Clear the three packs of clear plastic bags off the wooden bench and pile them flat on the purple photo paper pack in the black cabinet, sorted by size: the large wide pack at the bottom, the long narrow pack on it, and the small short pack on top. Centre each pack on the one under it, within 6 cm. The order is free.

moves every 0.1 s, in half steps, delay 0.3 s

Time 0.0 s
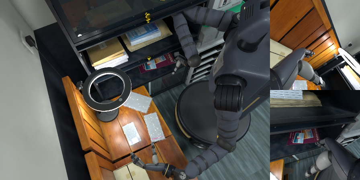C560 R548753432453588495518515597096t515488623i521606624m504606625r487607622l472604602e552679478 L494738295455499590590502545096t515512623i521394624m504394625r487393622l472396602e604753304

hold
R496498495499500502500
R482488480494498508500
R457472453486496517500e495496487
R434450424476492527500e492496484
R417424400467490536500e489494480
R405396384462490544500e487488474
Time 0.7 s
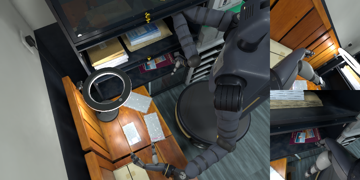C560 R544750427448585490516521596096t515488623i521606624m504606625r487607622l472604602e552678476 L494738295455499590589502545096t515512623i521394624m504394625r487393622l472396602e604753304

R406370377457490548500e487492466
R414350383455490549500e488490465
R429340396455492547500e489488470
R445340415457494543500e491488471
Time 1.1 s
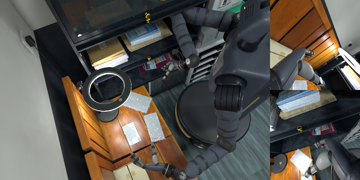C560 R524728402428560466499548588096t515488623i521606624m504606625r487607622l472604602e549677470 L494738295455499590589502545096t515512623i521394624m504394625r487393622l472396602e604753304

R459358437463498535500e492492477
R473388459470498528500e495494482
R485426477482498519500e498498486
R494464491490500510500
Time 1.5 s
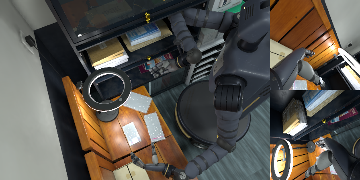C560 R510695384416524451478568570096t515488623i521606624m504606625r487607622l472604602e547674464 L494738295455499590589502545096t515512623i521394624m504394625r487393622l472396602e604753304

hold
hold
R500500500
hold
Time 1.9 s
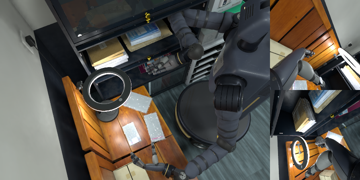C560 R508684380415512449472572564096t515488623i521606624m504606625r487607622l472604602e546674462 L494738295455499590589502545096t515512623i521394624m504394625r487393622l472396602e604753304

Lm500502500
Li498500500m500519499r500511501l500502501
Li496500500m500544485r500542494l502524507
Li495500500m502556462r502564467l506554496
Li496500500m502543456r503553448l507562468
Lm502519467r502525453l504540454
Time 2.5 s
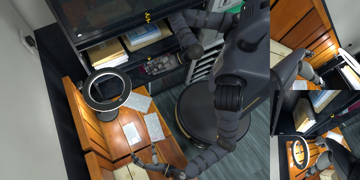C560 R508684380415512449472572564096t515488623i521606624m504606625r487607622l472604602e546674462 L494738295455499590589502545096t515512623i520394624m504405625r487399622l472397603e604753304

Lr501504475
Lm500501493l500500485
Lt503502500i502499500m500500496l501500495
Lt501511495i508488495
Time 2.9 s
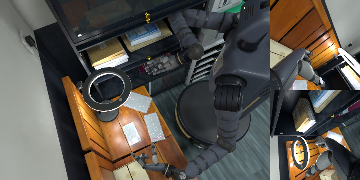C560 R508684380415512449472572564096t515488623i521606624m504606625r487607622l472604602e546674462 L494738295455499590589502545072t515512623i516395624m506456580r490460571l478462570e604753304

Lt501517492
Lt500516492i505491496l500500499
Li502492496
Li501492496
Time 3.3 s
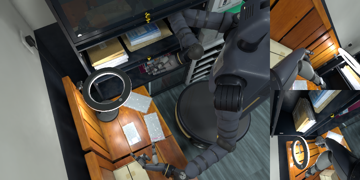C560 R508684380415512449472572564096t515488623i521606624m504606625r487607622l472604602e546674462 L494738295455499590589502545084t517521619i521388622m506456575r490460568l479461561e604753304

Li500492495
Li500493496
hold
hold
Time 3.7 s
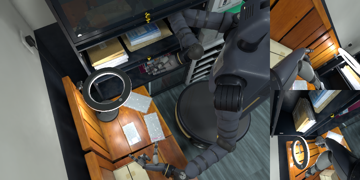C560 R508684380415512449472572564096t515488623i521606624m504606625r487607622l472604602e546674462 L494738295455499590589502545096t517531614i523381618m506456575r490460568l478461561e604753304

Le505496493
Le522482469
Le535464444
Le538454436
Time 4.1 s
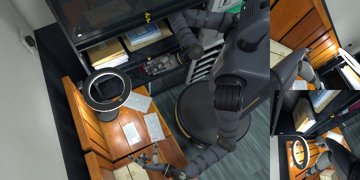C560 R508684380415512449472572564096t515488623i521606624m504606625r487607622l472604602e546674462 L494738295455499590589502545096t517531614i523376615m506456575r490460568l478461561e604753304

Le531452439
Le524452441
Le520450443
Le514450449
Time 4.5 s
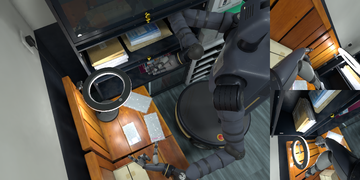C560 R508684380415512449472572564096t515488623i521606624m504606625r487607622l472604602e546674462 L494738295456499590590502544096t517531614i523376615m506456575r490460568l478461561e611744291

Le509452453
L500502510498498499500e509456460
L499510536493494493500
L497516564487488484500
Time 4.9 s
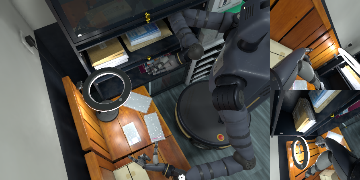C560 R508684380415512449472572564096t515488623i521606624m504606625r487607622l472604602e546674462 L494738295455499589589502545096t517531614i523376615m506456575r490460568l478461561e614733279

L494520581482484480500
L493522593481482479500
L492524597479480478500
L493524600479480478500e404422425
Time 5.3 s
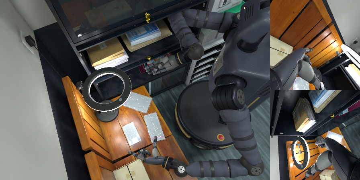C560 R508684380415512449472572564096t515488623i521606624m504606625r487607622l472604602e546674462 L493741304450509586587498550096t517531614i523376615m506456575r490460568l478461561e616728275

L493526600480480476500e374450446
L494528596480480476500
L494526584479480478500e377524504
L494524574479482481500e420576541
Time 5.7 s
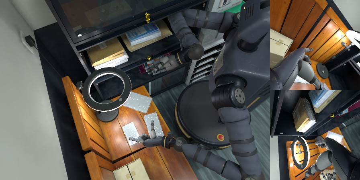C560 R508684380415512449472572564096t515488623i521606624m504606625r487607622l472604602e546674462 L491747328442532575577493563096t517531614i523376615m506456575r490460568l478461561e598712260

L494524581481482479500e453630584
L492526595480482476500e453648621
L491526604478482475500e438632643
L491528604478482475500e432606655
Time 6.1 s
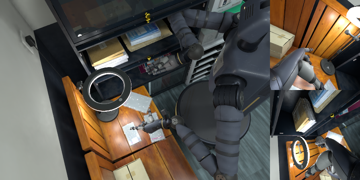C560 R508684380415512449472572564096t515488623i521606624m504606625r487607622l472604602e546674462 L490753342438549562567493574096t517531614i523376615m506456575r490460568l478461561e582719263

L491526604478482475500e451592673
L489526602477480477500e477576692
L490526601480480476500e494552696
L491526599482482477500e485522673
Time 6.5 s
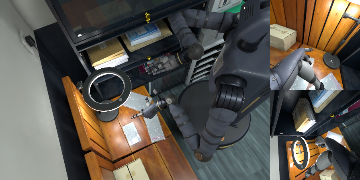C560 R508684380415512449472572564096t515488623i521606624m504606625r487607622l472604602e546674462 L489759363441568544555494583096t517531614i523376615m506456575r490460568l478461561e571747292

L492524587482484480500
L493520573484486484500
L497512547491490489500
L499504519496496495500
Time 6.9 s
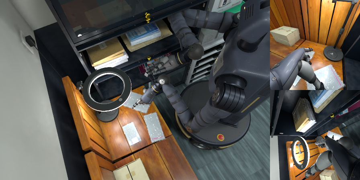C560 R508684380415512449472572564096t515488623i521606624m504606625r487607622l472604602e546674462 L487766384449582525543499590096t517531614i523376615m506456575r490460568l478461561e567758331

hold
hold
hold
R500506500e500508500 L500508500e500508497
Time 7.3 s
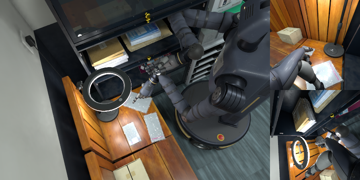C560 R508684380415512449472572564096t515488623i521606624m504606625r487607622l472604602e546674462 L487768391453587517537502593096t517531614i523376615m506456575r490460568l478461561e563756346

R500522500e500522500 L500522500e498522499
R500538500e500536500 L500538500e500536500
R500548500e500544503 L500548500e503544500
R500554500e500548503 L500552500e504546498
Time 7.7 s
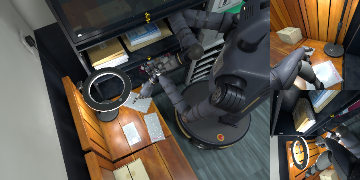C560 R508685380415512449472572564096t515488623i521606624m504606625r487607622l472604602e546674462 L487769391453587517537502593096t517531614i523376615m506456575r490460568l478461561e563757346

R500550500e500546500 L500548500e501544498
R500544500e500544500 L500544500e501542498
R500538500e500542500 L500540500e500542500
R500536500e500540500 L500536500e499542502
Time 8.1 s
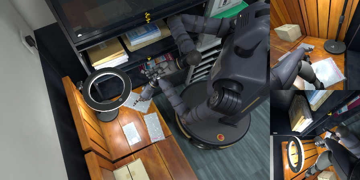C560 R508696380415512449472572564096t515488623i521606624m504606625r487607622l472604602e546683462 L487780391453587517537502593096t517531614i523376615m506456575r490460568l478461561e563765346

R500526500e500534500 L500526500e496538502
Le496520502
hold
hold
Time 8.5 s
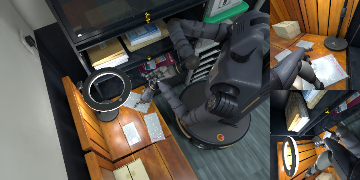C560 R508705380415512449472572564096t515488623i521606624m504606625r487607622l472604602e546694462 L487789391453587517537502593096t517531614i523376615m506456575r490460568l478461561e563776346

hold
R500502500
L499506502
L489524505
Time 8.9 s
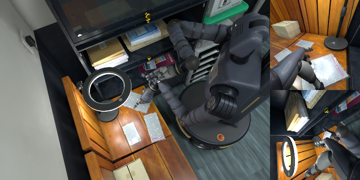C560 R508705380415512449472572564096t515488623i521606624m504606625r487607622l472604602e546695462 L487789391453587517537502593096t517531614i523376615m506456575r490460568l478461561e563777346

L483542507503500500500
L479552509
L480556511
L484552508
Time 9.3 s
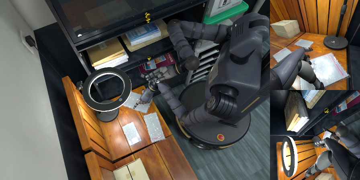C560 R508705380415512449472572564096t515488623i521606624m504606625r487607622l472604602e546695462 L485792392453587517537502593096t517531614i523376615m506456575r490460568l478461561e563777346

L490544503501502498500
L497534500
L500524500e499502494
L500512500e496500495
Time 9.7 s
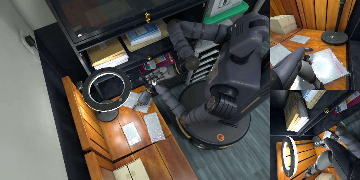C560 R508705380415512449472572564096t515488623i521606624m504606625r487607622l472604602e546695462 L481803394454587518537501593096t517531614i523376615m506456575r490460568l478461561e563777347

L500510500500500500500i500498498
Li501494496
Lt498498501i501493495
Lt496476511i494510506r500499498l501500499
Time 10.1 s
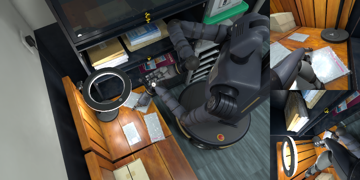C560 R508705380415512449472572564096t515488623i521606624m504606625r487607622l472604602e546695462 L481806394454587520538499592096t519532614i523376615m506456575r490460568l478461561e563777346

L500506500497500500500t496469511i491533513
L500502500
L501506498496498499500
L502508501496500499500t496491505i496519506
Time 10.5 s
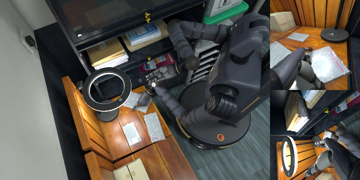C560 R508705380415512449472572564096t515488623i521606624m504606625r487607622l472604602e546695462 L481806394454586520538499592096t519528616i522375615m506456575r490460567l479461560e563777346

L503506502t497475508i498535507m500500498r500500498l500499498
L503504500497500498500t498458507i500551504m500500497r500500497l500500497
L503506500t499446502i502558497m500500497
L502510501t499453498i502549493m500500497r500500497l501500497
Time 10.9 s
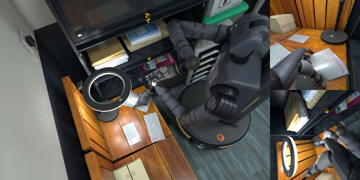C560 R508705380415512449472572564096t515488623i521606624m504606625r487607622l472604602e546695462 L481804394452586518538501592076t519515621i517391622m506456575r490459566l479461560e563777347

L501516498498500499500t498458491i502537486m500500497r500500497
Lt498457480i502528485l501499498
L502512497t498463481i504527487m500500497r500500497l500500498
L502508497t497475489i503517495m500500497l500500498
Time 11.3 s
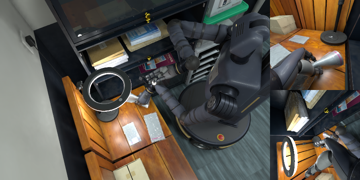C560 R508705380415512449472572564096t515488623i521606624m504606625r487607622l472604602e546695462 L481803395453586518538501592010t523475627i519444623m506456571r490459562l479461556e562777347

L501504498t498468484i504524489r500499497l500500498
L503500500t497471487i503519491m500500497l500499498
L503498500t496477491i502513495r500499498
L501496498t496482494i501507498m500500497r499499498l500499499
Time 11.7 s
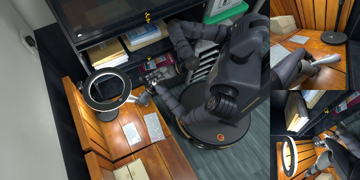C560 R508705380415512449472572564096t515488623i521606624m504606625r487607622l472604602e546695462 L481803394452586517538503593000t522467624i518453621m506456567r490459559l479461554e563777347

L500496500t496486496i500505499l500499499
Lt498490498i499502500m500499497
L500498500t499495499i500499501m501500500r500499500l500499500
Lt500494499i500501500m500501502r500500502l501500502
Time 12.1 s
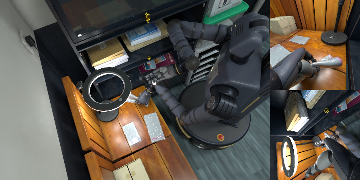C560 R508705380415512449472572564096t515488623i521606624m504606625r487607622l472604602e546695462 L481802394453586517538503592000t517467624i518451623m506455565r490458557l479460552e562777347

L500498500m500502504r500501503
L500494500t500495499i500502499m500501504r500501503l501501503
L500480500t500496499i500502500m500501503r500501503
L502464501497500500500i500502500m500500503r500501503l500501503
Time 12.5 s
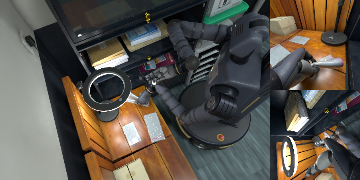C560 R508705380415512449472572564096t515488623i521606624m504606625r487607622l472604602e546695462 L481802394453586517538503592000t515467625i517448625m506456565r490458558l479459553e562777347

L503448507494500501500t500497499i500502499m500501503
L504438512493500503500r500500502l500501502e477490515
L505434518489500505500m500501502r500500502e467486516
L506442519489500505500l501500501e467484516
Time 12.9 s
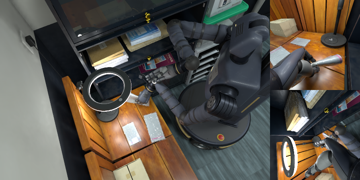C560 R508705380415512449472572564096t515488623i521606624m504606625r487607622l472604602e546695462 L481797394453587516538504592000t515466625i516446626m506456569r490459561l479460555e562776348

L505464513493500503500i500502500m500500501
Lm500500501r500500501l500500501
Ll500500501
hold
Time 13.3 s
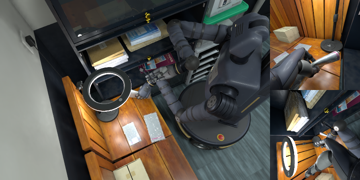C560 R508705380415512449472572564096t515488623i521606624m504606625r487607622l472604602e546695462 L482784398450586510538511592001t515467624i516447625m506456571r490459563l479461557e556774351

hold
hold
hold
hold
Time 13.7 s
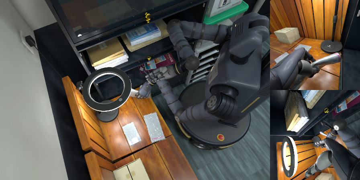C560 R508705380415512449472572564096t515488623i521606624m504606625r487607622l472604602e546695462 L482784398450586509538512592001t515467624i516447626m506456572r490459564l479461558e555773352

Lm500501501
hold
hold
hold
hold
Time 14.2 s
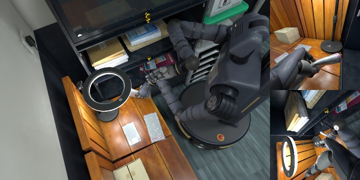C560 R508705380415512449472572564096t515488623i521606624m504606625r487607622l472604602e546695462 L482784398450586509538512592000t515467624i516447626m506456572r490459564l479461558e555773352

hold
hold
hold
hold
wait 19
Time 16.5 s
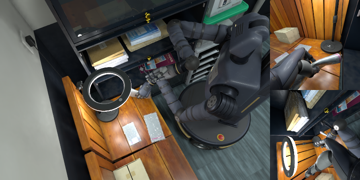C560 R508705380415512449472572564096t515488623i521606624m504606625r487607622l472604602e546695462 L482784398450586509538512592000t515467625i516447626m506457573r490459564l479461558e555773352

hold
hold
hold
hold
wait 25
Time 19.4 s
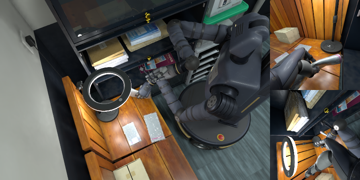C560 R508705380415512449472572564096t515488623i521606624m504606625r487607622l472604602e546695462 L482784398450586509538512592000t515467625i516447626m506457573r490459564l479461558e555773352

hold
hold
hold
hold
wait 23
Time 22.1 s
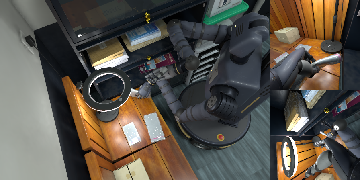C560 R508705380415512449472572564096t515488623i521606624m504606625r487607622l472604602e546695462 L482784398450586509538512592000t515467625i516447626m506457573r490459564l479461558e555773352

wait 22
L502498501
L507494505496508502500
L510488510492520504500
L514486512489528505500
L517484514488530506500
